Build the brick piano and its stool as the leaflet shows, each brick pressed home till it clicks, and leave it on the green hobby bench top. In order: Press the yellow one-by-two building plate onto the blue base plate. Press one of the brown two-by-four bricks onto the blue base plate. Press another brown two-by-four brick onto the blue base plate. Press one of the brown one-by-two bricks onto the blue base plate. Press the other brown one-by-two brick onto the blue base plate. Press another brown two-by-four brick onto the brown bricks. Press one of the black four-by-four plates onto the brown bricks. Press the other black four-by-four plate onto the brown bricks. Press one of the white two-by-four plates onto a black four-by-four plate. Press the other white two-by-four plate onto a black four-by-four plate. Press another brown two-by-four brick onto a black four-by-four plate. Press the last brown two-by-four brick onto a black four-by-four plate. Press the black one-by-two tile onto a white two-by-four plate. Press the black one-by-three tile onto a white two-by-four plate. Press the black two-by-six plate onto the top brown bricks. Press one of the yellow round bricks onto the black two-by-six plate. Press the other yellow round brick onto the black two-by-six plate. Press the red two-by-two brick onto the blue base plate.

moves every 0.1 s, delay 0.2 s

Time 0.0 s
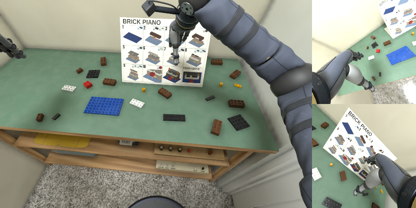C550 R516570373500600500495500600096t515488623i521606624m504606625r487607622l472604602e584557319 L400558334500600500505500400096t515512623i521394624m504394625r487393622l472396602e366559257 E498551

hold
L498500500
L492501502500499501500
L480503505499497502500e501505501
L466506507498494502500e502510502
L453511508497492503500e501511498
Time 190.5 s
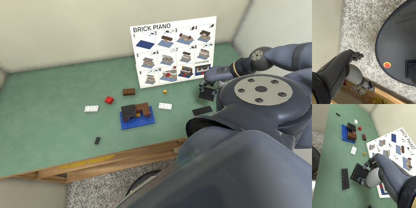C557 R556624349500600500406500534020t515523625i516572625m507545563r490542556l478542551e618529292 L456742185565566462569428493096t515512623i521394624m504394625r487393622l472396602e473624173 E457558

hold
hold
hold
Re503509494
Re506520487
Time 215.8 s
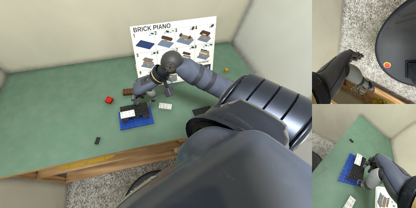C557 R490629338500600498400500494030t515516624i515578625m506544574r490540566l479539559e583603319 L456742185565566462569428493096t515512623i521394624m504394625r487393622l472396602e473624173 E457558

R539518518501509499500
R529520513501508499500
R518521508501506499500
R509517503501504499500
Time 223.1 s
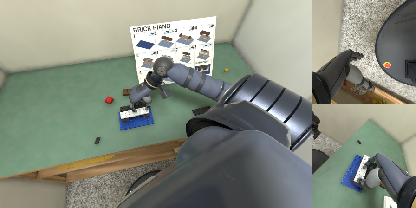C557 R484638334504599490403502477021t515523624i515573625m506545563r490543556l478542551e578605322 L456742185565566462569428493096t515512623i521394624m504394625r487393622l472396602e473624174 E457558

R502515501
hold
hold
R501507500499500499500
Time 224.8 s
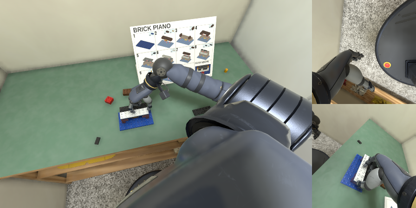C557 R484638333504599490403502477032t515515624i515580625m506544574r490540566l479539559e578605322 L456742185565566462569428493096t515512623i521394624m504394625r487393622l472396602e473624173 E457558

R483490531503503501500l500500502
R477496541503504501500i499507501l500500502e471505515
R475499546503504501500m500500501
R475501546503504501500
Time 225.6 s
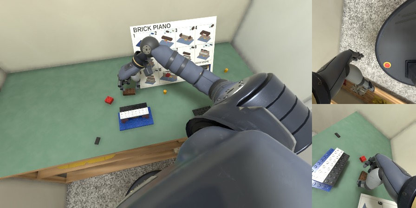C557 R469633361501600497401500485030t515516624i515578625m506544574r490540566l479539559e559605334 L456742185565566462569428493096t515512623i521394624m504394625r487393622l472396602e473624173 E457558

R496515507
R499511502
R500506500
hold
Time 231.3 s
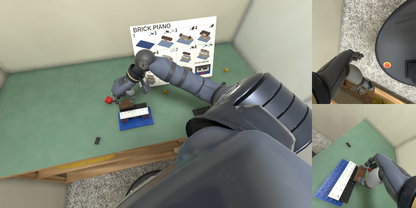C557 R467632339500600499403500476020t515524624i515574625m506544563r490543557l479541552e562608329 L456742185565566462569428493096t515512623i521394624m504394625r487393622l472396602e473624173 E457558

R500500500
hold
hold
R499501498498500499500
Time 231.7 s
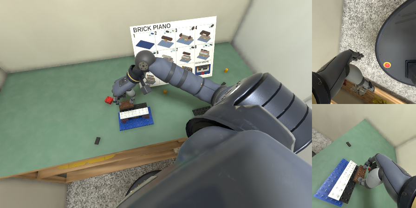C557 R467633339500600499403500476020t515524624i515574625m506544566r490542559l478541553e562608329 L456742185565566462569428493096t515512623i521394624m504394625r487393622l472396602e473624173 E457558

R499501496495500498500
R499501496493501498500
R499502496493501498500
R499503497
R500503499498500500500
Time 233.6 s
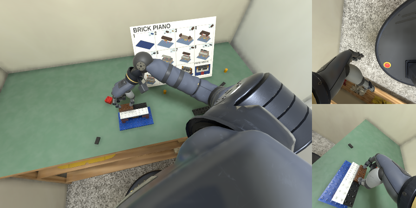C557 R466636338504599490403502477021t515524624i515574625m506545563r490543556l478542551e559609329 L456742186565566463569428493096t515512623i521394624m504394625r487393622l472396602e473624174 E457558

hold
R501507500499500500500t501509498i501492499m500499501
R500501500t500502500i500497500m500499504r500499502l501498502
R499500500499500500500t500493501i500503501m500500507r500498507l501497504
Rt500490501i500506501m500499509r500498508l500499504
Rt500489500m500499507r500499506l500499503
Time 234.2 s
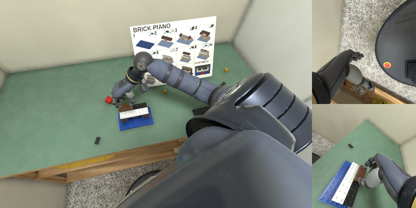C557 R466636337504599490403501477021t515524624i515574625m506545564r490542557l478541552e560609329 L456742185565566462569428493096t515512623i521394624m504394625r487393622l472396602e473624173 E457558

Rt500492500i500506500r500500504
Rt500498500i500502500l501500502
Rt500501500i500499500l501500502
R500499500t500504500i500497500l501500503
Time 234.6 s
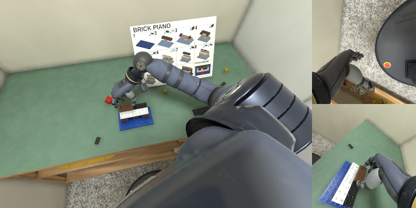C557 R466636337504599489403501477034t515513624i515580626m506543574r490540565l478539556e559609329 L456742185565566462569428493096t515512623i521394624m504394625r487393622l472396602e473624173 E457558

R500495500500501501500t500506500i500496500r500500499l500500501
R502490501500502501500t500502500i500498500r500500499l500500501
R511488505500506500500t500504499i500495499
R521488509501510500500t500499500i500500499
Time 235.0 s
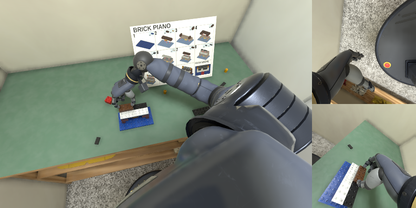C557 R466634337503599489403500478029t515517625i515578626m506543574r490540566l479539559e560609329 L456742185565566462569428493096t515512623i521394624m504394625r487393622l472396602e473624173 E457558

R531491514501514500500i500501500e532492491
R539494518501516500500e539490486
R543498520501518500500r500500501e543488482
R544500520501518500500e541487479
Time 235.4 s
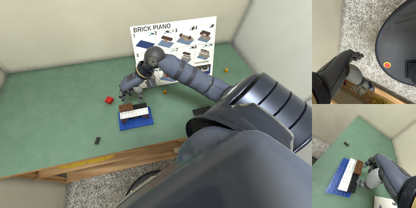C557 R476630342501599490400500494029t515516624i515577625m506543574r490540566l479539559e569607327 L456742185565566462569428493096t515512623i521394624m504394625r487393622l472396602e473624173 E457558

R544501520501518500500e537488476
R544501519501518499500e532491472
R545502516501518499500e528495468
R546502514501518499500e524498464
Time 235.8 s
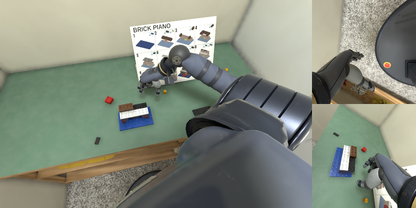C557 R493630350498600491402500518029t515516625i515578625m506543574r490540566l479539559e586601318 L456742185565566462569428493096t515512623i521394624m504394625r487393622l472396602e473624173 E457558

R547502511501519499500
R548502509501519499500
R548503506501518499500
R548503504500518499500
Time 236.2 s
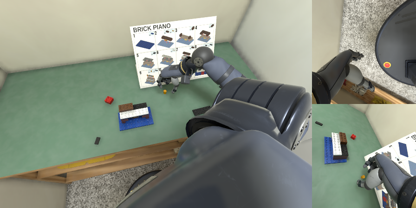C557 R515630357496600494412500547029t515516625i515578625m506543574r490540566l479539559e597600303 L456742185565566462569428493096t515512623i521394624m504394625r487393622l472396602e473624173 E457558

R548503501500519499500
R548502499501519499500
R548502496501518498500
R547502494500518498500
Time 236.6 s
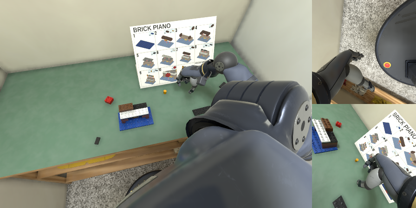C557 R536631359495600496428500570029t515516625i515578625m506543574r490540566l479539559e602600285 L456742185565566462569428493096t515512623i521394624m504394625r487393622l472396602e473624173 E457558

R547502493500518499500
R547502491501518499500
R547503489501519498500
R547502488500519498500e489501467
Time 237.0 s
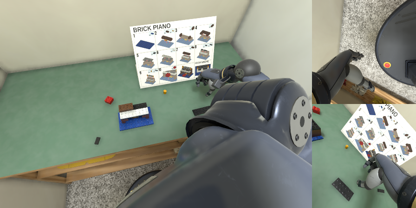C557 R557631357496600498449500586029t515516625i515578625m506543574r490540566l479539559e602599268 L456742185565566462569428493096t515512623i521394624m504394625r487393622l472396602e473624173 E457558

R546502487500518499500e480510471
R546503485500518499500e479510474
R545504485500518498500e484504477
R544504485500518498500
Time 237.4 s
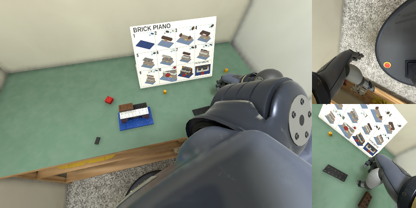C557 R575632352497600499472500596029t515516625i515578625m506543574r490540566l479539559e597600253 L456742185565566462569428493096t515512623i521394624m504394625r487393622l472396602e473624173 E457558

R540506486500517499500
R534508488500514499500
R525511492500511499500
R516513495500508499500
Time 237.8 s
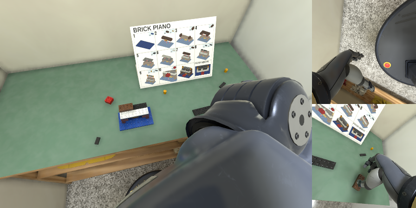C557 R593634346498600500498500600029t515516625i515578625m506543574r490540566l479539559e591601244 L456742185565566462569428493096t515512623i521394624m504394625r487393622l472396602e473624173 E457558

R507512498500505499500
R502509500
R500505500
hold
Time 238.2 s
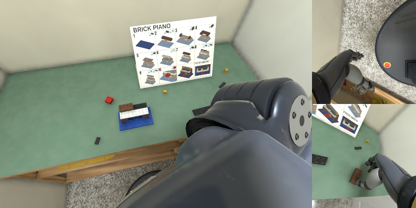C557 R601640344499600500511500599029t515516625i515578625m506543574r490540566l479539559e588602242 L456742185565566462569428493096t515512623i521394624m504394625r487393622l472396602e473624173 E457558

hold
R500505500
R500511500
R500515500499500500500
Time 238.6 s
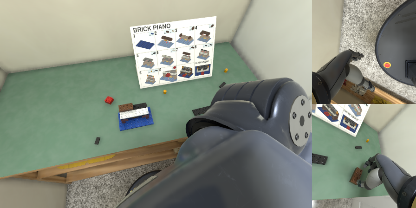C557 R601641344500600500511500599029t515516625i515578625m506543574r490540566l479539559e587603242 L456742185565566462569428493096t515512623i521394624m504394625r487393622l472396602e473624173 E457558

R500517500
R500513501
R500507500
R500503500
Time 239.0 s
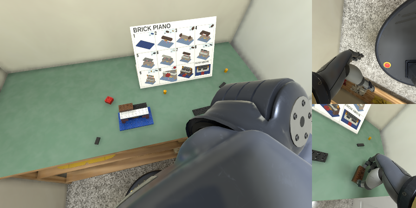C557 R602647344500600499511501599029t515516625i515578625m506543574r490540566l479539559e586604242 L456742185565566462569428493096t515512623i521394624m504394625r487393622l472396602e473624173 E457558

hold
hold
Rt500505500i500496500
Ri500495500
R500501500t500501500i500495500
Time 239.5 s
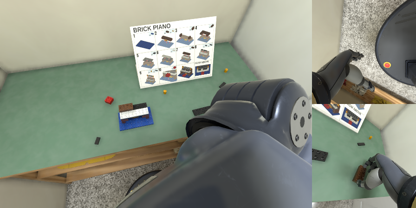C557 R602648344500600499511501599029t515516625i515577625m506543574r490540566l479539559e585605242 L456742185565566462569428493096t515512623i521394624m504394625r487393622l472396602e473624173 E457558

Ri500495500
Rt500498500i500495500
Ri500495500
Ri500494500
Ri500494500
R500501499i500493500
Ri501492500
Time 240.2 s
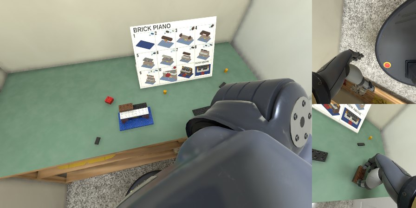C557 R602648344500600500511500599026t515517625i515572626m506543574r490540566l479539559e585605242 L456742185565566462569428493096t515512623i521394624m504394625r487393622l472396602e473624173 E457558

Ri501491499
Ri501490499
Rt500506499i501492498r500500499
Rt501512499i502489497m500500498r500500497l500501498
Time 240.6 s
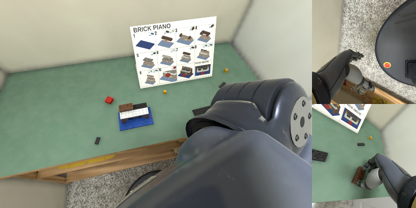C557 R602648344500600500511500599025t515516625i515568627m506543574r490540566l479539559e585605242 L456742185565566462569428493096t515512623i521394624m504394625r487393622l472396602e473624173 E457558

Rt501517498i502485495m500500497l501500497
Rm500500497r500500497l501500497
Rm500500497r500500497l501500498
Rm500500497r500500497l500500498
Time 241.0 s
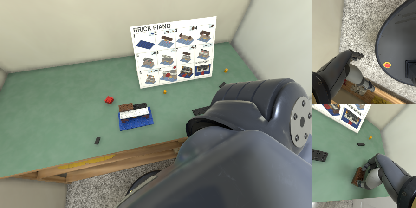C557 R602648344500600500511500599024t515515625i515564626m506544572r490540564l479539558e585605242 L456742185565566462569428493096t515512623i521394624m504394625r487393622l472396602e473624173 E457558

hold
Rm500500497r500500497l500500498
hold
Rm500500497r500501497l500501498
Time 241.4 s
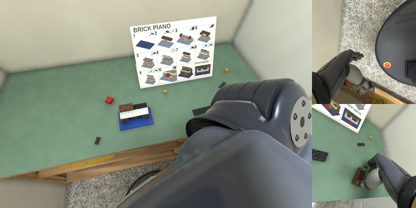C557 R602648344500600500511500599023t515516625i515564626m507544569r490540561l479539555e585605242 L456742185565566462569428493096t515512623i521394624m504394625r487393622l472396602e473624173 E457558

R500501500
R500499500m500500497l500501498
R500497499m500501498r499501499
R499494499500499500500
R496491500500496500500
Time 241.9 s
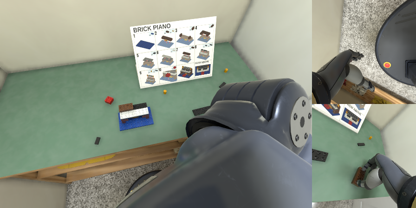C557 R601648344500600499511501599024t515515625i515564626m507544565r491541557l479540552e585605242 L456742185565566462569428493096t515512623i521394624m504394625r487393622l472396602e473624173 E457558

R491489500500493500500m500501499r500501499l500501499
R481488500500490500500
R472488500500487500500
R465489500500484500500
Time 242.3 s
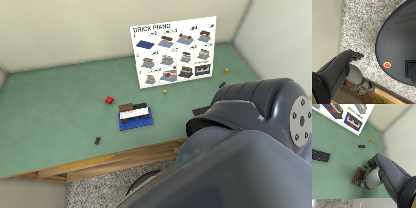C557 R599645344500600499506501600024t515516625i515564626m507545563r490542557l478541551e587603242 L456742185565566462569428493096t515512623i521394624m504394625r487393622l472396602e473624173 E457558

R461490500500482501500
R458492500500481501500
R458493500500481500500e506500507
R458494500500481500500e506501510
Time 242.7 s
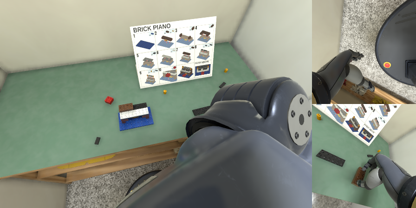C557 R585640343500600499483501599024t515516625i515564626m507546563r490542556l478542551e590600242 L456742185565566462569428493096t515512623i521394624m504394625r487393622l472396602e473624173 E457558

R457494500500481501500e508501514
R457495500500481501500e509501517
R458495500500480501500e509502521
R458494501500481501500e509502524
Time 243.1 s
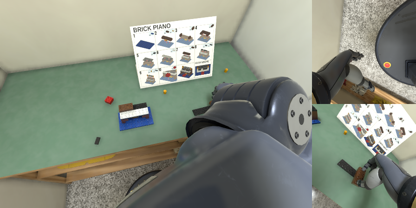C557 R567637343500600500456501590024t515516625i515564626m507546563r490542556l478542551e593600246 L456742185565566462569428493096t515512623i521394624m504394625r487393622l472396602e473624173 E457558

R458494500499481500500e509503528
R458494500499481500500
R458495500500481501500
R457495500500481501500
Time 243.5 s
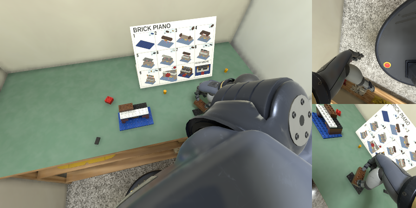C557 R551635343500600499435501576024t515516625i515564626m507546563r490542556l478542551e597601256 L456742185565566462569428493096t515512623i521394624m504394625r487393622l472396602e473624173 E457558

R457494500500481500500
R457494501500481500500
R458494500499481501500
R458494500499481501500
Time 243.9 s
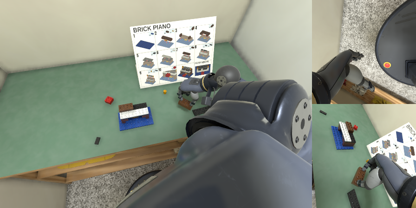C557 R530633343501600499414501551024t515516625i515564626m507546562r490542556l478542551e599604273 L456742185565566462569428493096t515512623i521394624m504394625r487393622l472396602e473624173 E457558

R458494500500481501500
R457495500500482501500
R457495500500482501500e477503549
R458495500500481500500e473503548
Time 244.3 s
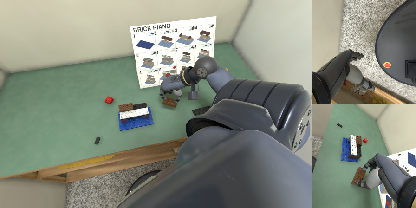C557 R512630343501600499403501525024t515516625i515564626m507546562r490542556l478542551e596604294 L456742185565566462569428493096t515512623i521394624m504394625r487393622l472396602e473624173 E457558

R458496500499481500500
R461499500499483501500
R465502500500485501500
R473506500500487501500
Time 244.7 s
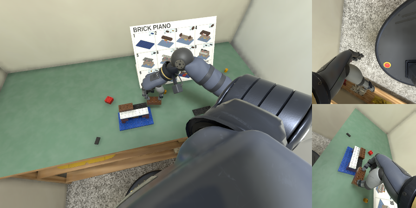C557 R494628342502600498400502497024t515516625i515564626m507546562r490542556l478542551e585605315 L456742185565566462569428493096t515512623i521394624m504394625r487393622l472396602e473624173 E457558

R482509500500491501500
R492509500500495501500
R498508500
R500505500
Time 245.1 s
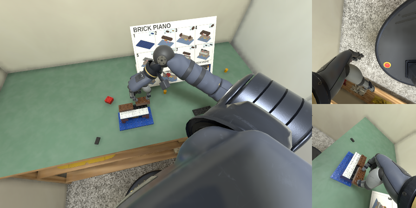C557 R483630342502600499402502479024t515516625i515564626m507546562r490542556l478542551e574607324 L456742185565566462569428493096t515512623i521394624m504394625r487393622l472396602e473624173 E457558

hold
hold
R498501498499500500500
R496501496498501500500
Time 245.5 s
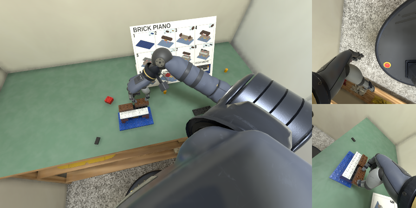C557 R482633342501600499403501476024t515516625i515564626m507546562r490542556l478542551e573607323 L456742185565566462569428493096t515512623i521394624m504394625r487393622l472396602e473624173 E457558

R496501495497501500500
R496501495
R497502496499500499500
R499502498
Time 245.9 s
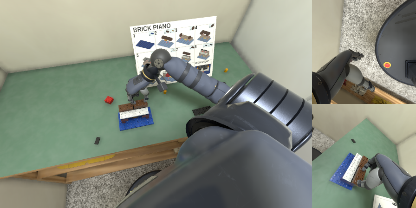C557 R480633341501600496403500477024t515516625i515564626m507546562r490542556l478542551e572608323 L456742185565566462569428493096t515512623i521394624m504394625r487393622l472396602e473624173 E457558

R500503499
R500503500
hold
hold
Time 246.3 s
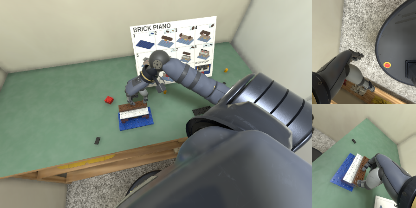C557 R480634340502600495403501477024t515515625i515564626m507546562r490542556l478542551e571608323 L456742185565566462569428493096t515512623i521394624m504394625r487393622l472396602e473624173 E457558

R500506500
R501510500500500499500
R502513500500500498500
R502516500
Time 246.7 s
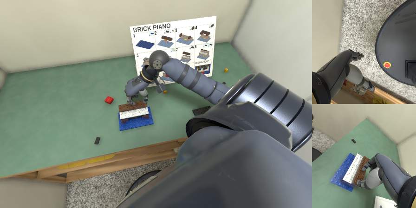C557 R479635340502600496403501477025t515515625i515564626m507546562r490542556l478542551e571609323 L456742185565566462569428493096t515512623i521394624m504394625r487393622l472396602e473624173 E457558

R502515501499500498500
hold
hold
R503515500500500496500
